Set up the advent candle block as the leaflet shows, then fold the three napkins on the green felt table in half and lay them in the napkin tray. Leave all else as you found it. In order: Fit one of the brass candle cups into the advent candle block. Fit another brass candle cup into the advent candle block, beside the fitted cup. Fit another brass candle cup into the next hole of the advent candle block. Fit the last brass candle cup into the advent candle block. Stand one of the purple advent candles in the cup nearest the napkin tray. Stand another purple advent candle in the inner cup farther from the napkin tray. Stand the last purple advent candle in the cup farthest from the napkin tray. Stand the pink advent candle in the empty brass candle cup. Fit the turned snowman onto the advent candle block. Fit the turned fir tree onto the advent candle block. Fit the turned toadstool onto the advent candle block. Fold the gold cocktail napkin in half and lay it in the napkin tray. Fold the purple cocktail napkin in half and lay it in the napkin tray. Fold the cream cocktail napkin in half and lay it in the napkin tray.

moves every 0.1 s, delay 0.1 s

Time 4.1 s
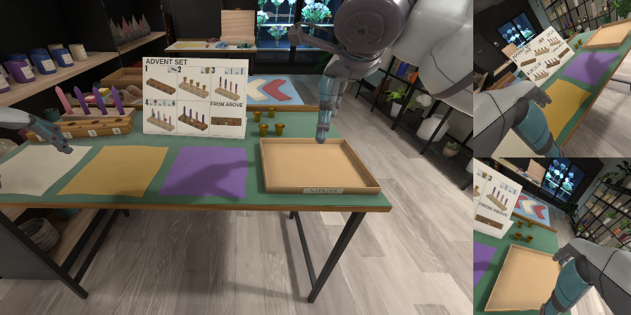C537 R552555357500600499541501591119t521486652i530630654m506630655e630529264 L385571340500600501460501408119t521513652i530370654m506370654e334587238 E523537

hold
E510499
E536496
E570492
E599488
E613486
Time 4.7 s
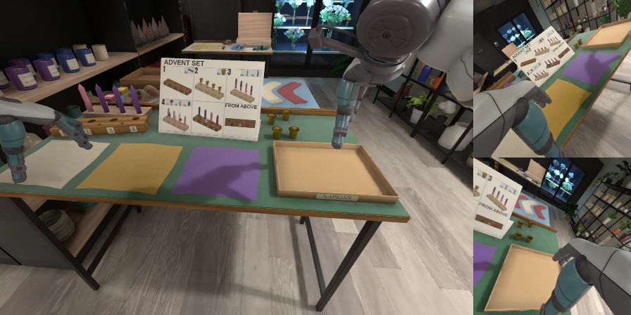C536 R566556351500600500550501586119t521486652i530630654m506630655e633529250 L398571351500600501450501413119t521513652i530370654m506370654e336588256 E530536

E605487
E577491
hold
hold
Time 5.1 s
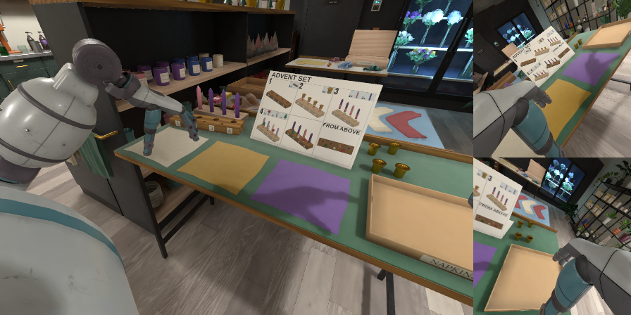C533 R612557311499600500582501557119t521486652i530630654m506630655e631530191 L459572382500600500419501442119t521513652i530370654m506370654e364589320 E554533

hold
hold
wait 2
R500500502
R502500510500498500500t500501500i500499500
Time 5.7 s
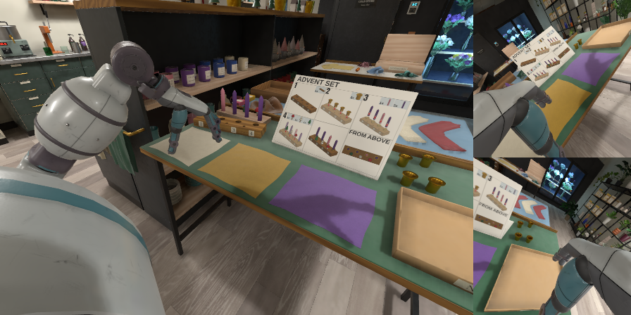C533 R617557303499600500585501552119t521486652i530630654m506630655e628531182 L470572384500600500415501447119t521513652i530370654m506370654e370589329 E558533

R505500521500496500500t500506502i500496501m500498500
R507502533500495500500t500503501i500498501m500497500
R508503541500494500500t500504501i500496501m500495500
R509504545500493499500t500505500i500494500m500495500e493499533
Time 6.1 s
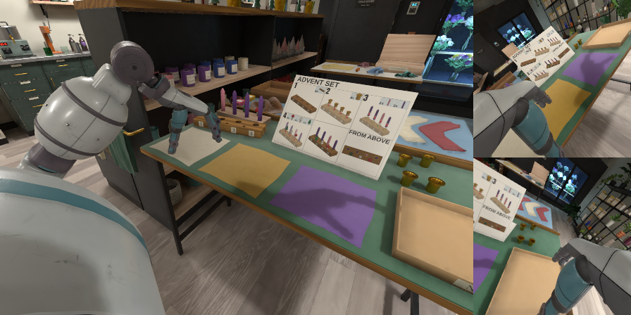C533 R619557309499600500584501555118t521490653i530627654m506629654e628531188 L470572384500600501415501447119t521513652i530370654m506370654e370589329 E558533

R511504547501492499500i500495500m500494500e492499534
R511506547501492499500t500504500i500497500m500495500e491501534
R511509546501493500500t500504500i500496500m500494500e491506532
R511509545502493499500t500505500i500495500m500495500e490505532
